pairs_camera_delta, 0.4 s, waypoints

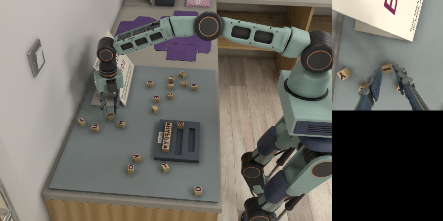R -218 -1 1427, -6 74 67, 92 -23 33, 32. Base. Camera 1793, 1 -76 -65

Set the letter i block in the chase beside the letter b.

position x=-1 y=+11 z=+10 rotation rx=+0.0 ry=+0.2 rz=+0.3 | base forward=+0 left=+0 turn_left=+0.0
